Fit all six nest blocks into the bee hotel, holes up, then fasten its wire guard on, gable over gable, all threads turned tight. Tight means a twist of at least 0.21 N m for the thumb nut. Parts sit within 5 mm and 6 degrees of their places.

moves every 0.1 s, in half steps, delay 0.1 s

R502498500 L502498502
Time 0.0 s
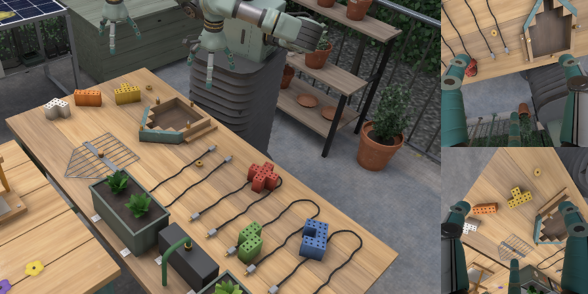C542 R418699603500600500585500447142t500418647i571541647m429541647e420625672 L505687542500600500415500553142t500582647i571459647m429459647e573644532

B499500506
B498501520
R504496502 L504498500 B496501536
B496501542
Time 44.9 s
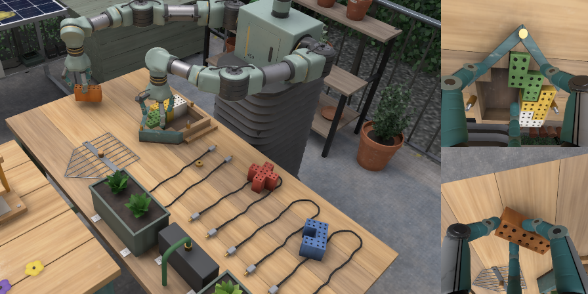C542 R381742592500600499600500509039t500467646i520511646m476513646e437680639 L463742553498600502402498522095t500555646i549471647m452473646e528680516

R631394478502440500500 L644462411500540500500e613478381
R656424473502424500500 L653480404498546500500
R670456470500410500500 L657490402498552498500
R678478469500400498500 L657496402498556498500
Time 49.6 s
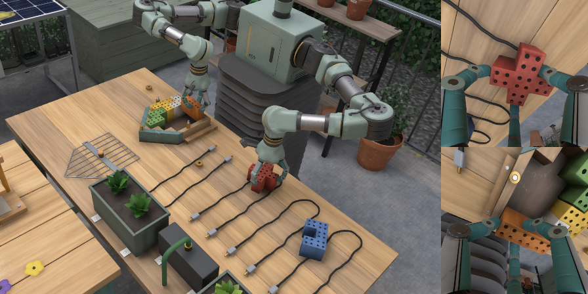C542 R495744569499600501432498574040t500467646i520512646m476514646e444677614 L557754492500600499474500597081t500548647i542476647m458476646e625681482

R502544504 Lt500498500i497502500m504502500
R502536504 Lt500494499i493505499m509505499
R502526504 Lt500490499i489507498m513508498
Lt500490499
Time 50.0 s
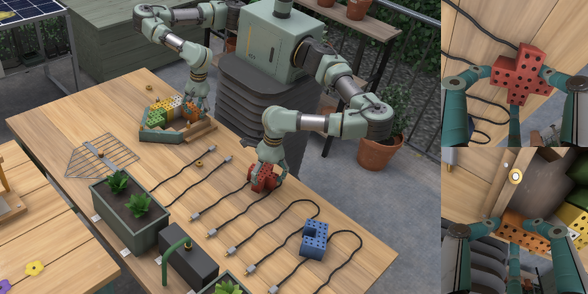C542 R495751569499600501432499574040t500467646i520512646m476514646e444682614 L557754492500600499474500597078t500548646i541476647m459476647e625681482

Rt500502500i490498497m510498497
Rt500501500i497499499m503499499
Rt500499500i501500500m499500500 Li489507498
Rt500498500i502501500m498501500
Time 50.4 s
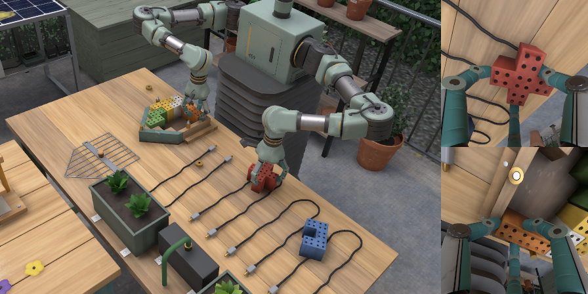C542 R495752569499600501432499574042t500466646i522512647m475514647e444682614 L557754492500600500474500597077t500547647i540477646m460476647e626681482

Rt500496500i502502500m497502500
Rt500496500i503503500m496503500
Rt500489500i515509499m487508500
Rt500488501i514508500m486508500
Rt500492501m487508500
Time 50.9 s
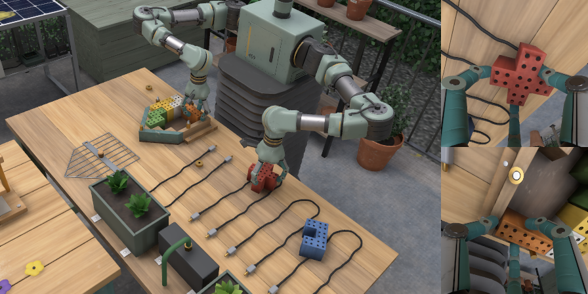C542 R495752569499600501432499574059t500458646i529517647m468519646e444682614 L557754492500600500474500597077t500547647i540477646m460476647e625681482

Rt500498500
Rt500503500m500499500
Rm503498500 Li490508498m510508498
Rt500504500m504497500
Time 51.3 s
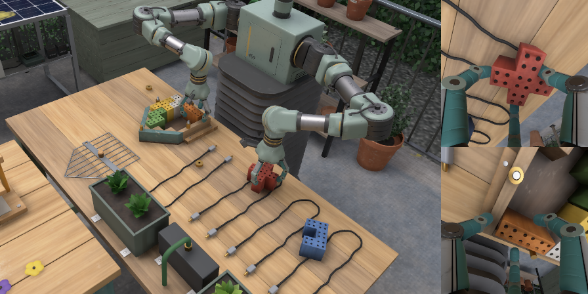C542 R495752569499600501432498574074t500455647i537521647m460523646e444682614 L557754492500600500474500597077t500547647i540477646m460476647e625681482

hold
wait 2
R500482502t500501500i493496500 L500478502
R496464502t500500499i490494500 L498456504
R471442493500504500500t500499500i489494500 L491418507
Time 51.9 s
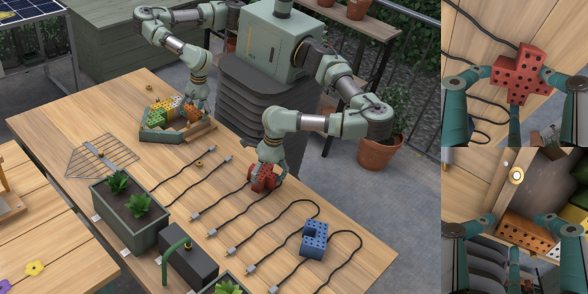C542 R495751569499600501432498574068t500457647i534520647m462521647e444681614 L557753492500600500474500597077t500547647i540477646m460477646e626680482

R441430486500506500500t500501500i493496500 L482386516500502500500
R401434471500512500500t500505500i498499499m506497500 L458368534500504500500
R371446464500516500500t500503500i497498500m503499500 L434368551500506498500
R352460458498522500500t500510500i496498500m509495500 L404390572500508498500
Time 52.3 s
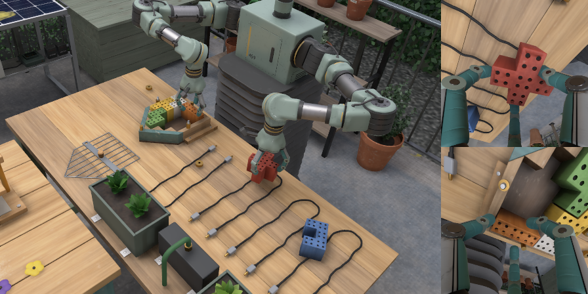C542 R486742566499600501435498576058t500459646i526515646m465520647e442674620 L554738494499600499475500597077t500547647i540477646m460477646e621672482

R342468455498526500500t500512500m510494500 L382418586500510498500
R338472452498528500500t500512500m510494500 L367450598500514500500
R338474452498528500500t500501500i497498499m503499499 L360474604500516500500
R338476452498528502500t500504499i493495498m506497498 L358488607500516500500
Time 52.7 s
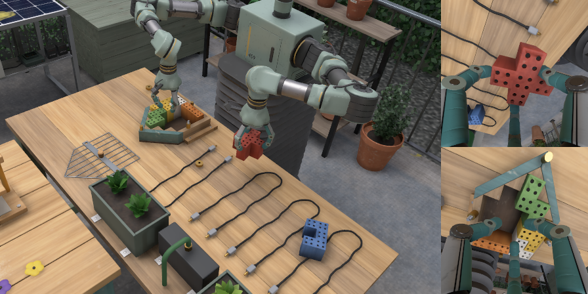C542 R463738559500600501445499584040t500471646i522513647m475514647e441671625 L536726507500600499481501598077t500548647i540477646m460477646e598665481

R338476454498528502500t500501500i499499500m501499500 L356494607500516502500
R338476452498528502500t500505499i497498499m505497499 L355496609502516502500
R340476455498526502500t500501501i504502501m500500501 L358498607502516502500
R350478456498524502500t500501500i500500499m502499500 L358498605502516502500i491508499
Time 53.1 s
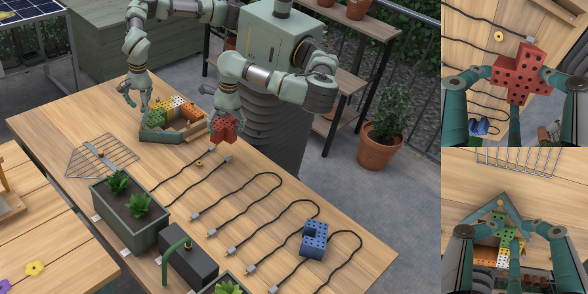C542 R438735551501600501458500591033t500474646i518511646m478513646e443670620 L515725522501600499489501599077t500548647i540477646m460477646e571663487

R364480459498520502500t500501501i503502501m500500501 L360498604500516502500
R393482468498514502500t500501500 L360500604500516502500
R420486477 L362504604500514500500
R453488487 L369518598500512500500m509508498
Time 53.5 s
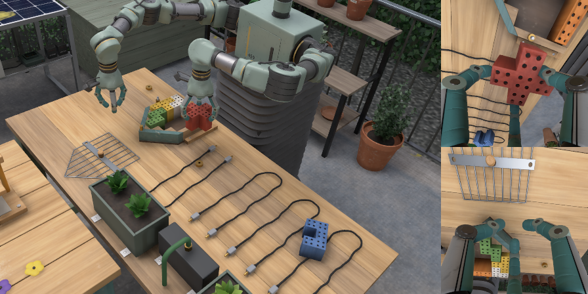C542 R417732545501600500468500595034t500475647i521512646m478513646e447671609 L493726538500600499497501600077t500548647i541478647m460477646e548662500

R479492494500502502500 L382530590500510502500
L412542569
L443544544
R504498500 L474534521
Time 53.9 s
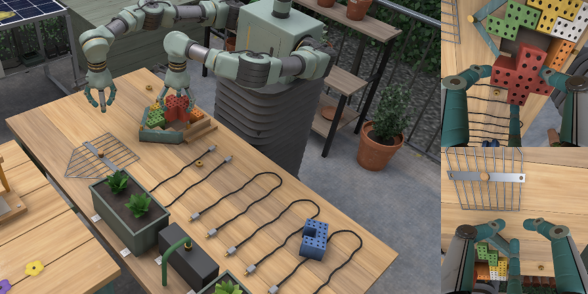C542 R413731544500600500469500595034t500475646i521512647m478513647e449671605 L475730551501600499502501600077t500548647i541478647m460477646e533666513

hold
hold
hold
hold
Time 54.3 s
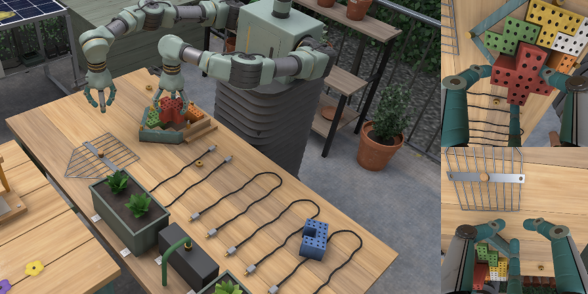C542 R413731543500600500469500595034t500475646i521512647m478513647e449671605 L473734552500600499503501600077t500548647i541478647m460477646e532668514

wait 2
Lm508508499
R508496501 L506496499
R510496501 L506496497
hold
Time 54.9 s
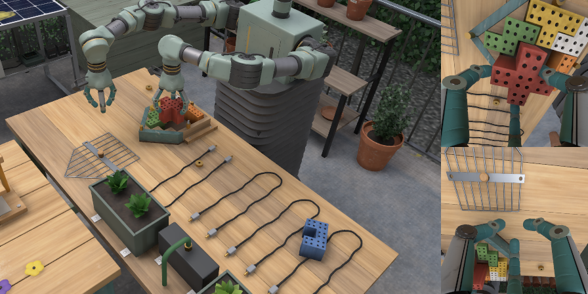C542 R413731544500600500469500595034t500475646i521512647m478513647e449671605 L473734552500600499503501600077t500548647i540478647m459478647e532668514

R508496501
hold
hold
L502500498502502500500
L502504498504502500500
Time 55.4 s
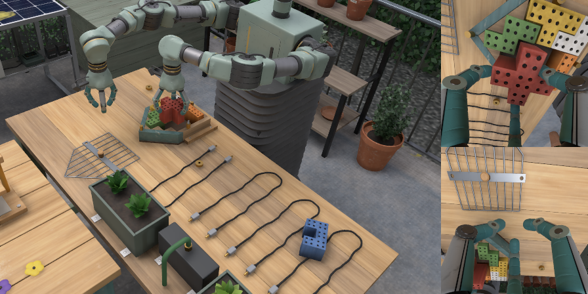C542 R413731543500600500469500595034t500475646i521512647m478513647e449671605 L473734552500600499503501600077t500548647i540478647m459478647e532668514

L502510498
L502514498502502500500
L502520500
L504522500
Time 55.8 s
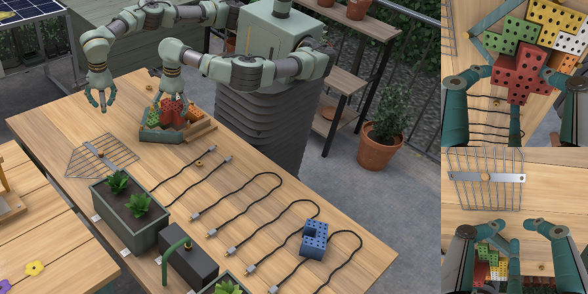C542 R413731543500600500469500595034t500475646i521512647m478513647e449671605 L473737552500600501504499600077t500548647i540478647m459478647e532670513

L504524500
L504522500
L504524500
L502526500
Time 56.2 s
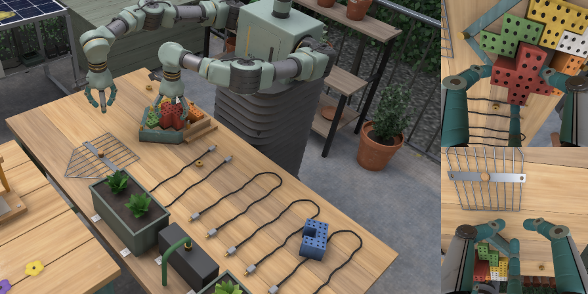C542 R413731543500600500469500595034t500475646i521512647m478513647e449671605 L473741552500600501504499600077t500548647i540478647m459478647e532673513

L502532500
L500540498
L502544498
L502544498
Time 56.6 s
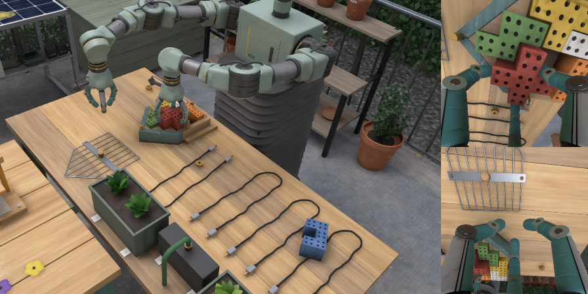C542 R413731543500600500469500595034t500475646i521512647m478513647e449671605 L473747552500600501504499600077t500548647i540478647m459478647e531677513

L502536498
L502526498
hold
Lt500493499i493506499m506505499
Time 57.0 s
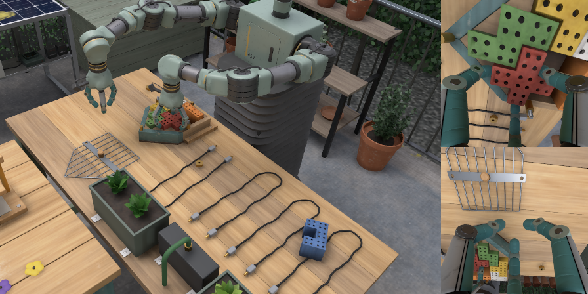C542 R413731543500600500469500595034t500475646i521512647m478513647e449671605 L473752551500600501504499600077t500548647i540478647m459478647e531680513

Lt500497500i498502500m502502500
Lt500501500i501500500m499500500
Lt500502500i502499500m498499500
Lt500503500i503498500m497498500
Lt500504500i504498500m496498500
Lt500506500i507496500m494496500
Lt500503500i505496500
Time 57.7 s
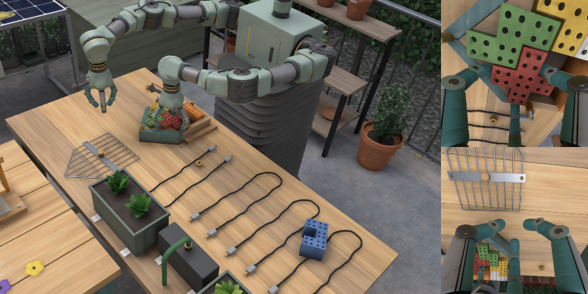C542 R413731543500600500469500595034t500475646i521512647m478513647e449671605 L473752551500600501504499600086t500553647i544476647m456476647e531680513

Li503497500m497497500
hold
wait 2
L502480500t500491500i493504500m507504500
L506460499t500488500i490506500m510506500
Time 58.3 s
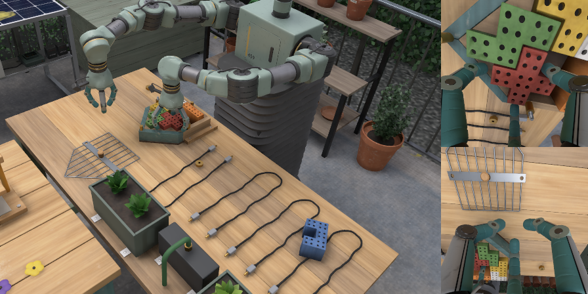C542 R413731543500600500469500595034t500475646i521512647m478513647e449671605 L473752551500600501504499600091t500553647i547473647m453473647e531680513

L522430484500494500500t500489500i490506500m510506500
L546412463500486500500t500502500i490506500m510506500
L578418432500476500500t500498499i496502499m504502499e576454430
L604436409500466500500t500493498i493504498m507504498e602472408
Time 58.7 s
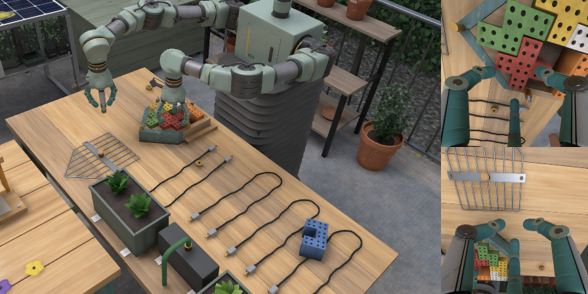C542 R413731543500600500469500595034t500475646i521512647m478513647e449671605 L477741547500600501499499600069t500547647i535480647m465480647e536673508

L622460393500456500500t500491500i496502500m504502500e624486399
L631478385500448500500t500499500i496502500m503502500
L635488382500442500500t500497500i492504499m508504499
L635494382500438498500t500499500i499500500m500500501
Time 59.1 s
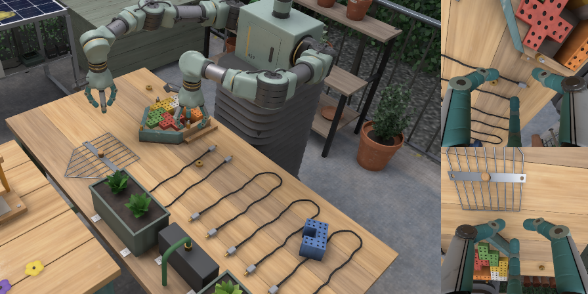C542 R413731543500600500469500595034t500475646i521512647m478513647e449671605 L495736530499600501475499597057t500540646i530483646m470483646e556671493

L637496382500434498500t500495499i497502499m503502499
L637496382500432498500t500498500i504498501m497498501
L637496382500428498500
L635496382500426500500t500500501
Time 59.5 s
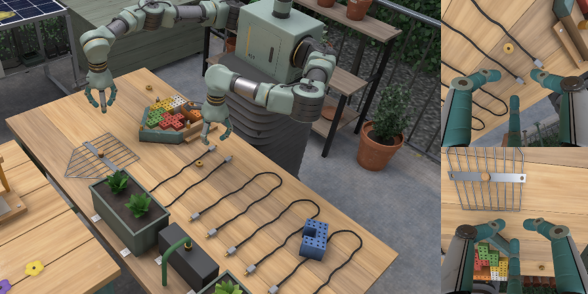C542 R413731543500600500469500595034t500475646i521512647m478513647e449671605 L516736512499600501443499582055t500537646i530483646m470483646e580672482

L635498384498424500500
L635498384498424498500
L635496384498424498500
L635496384500424498500
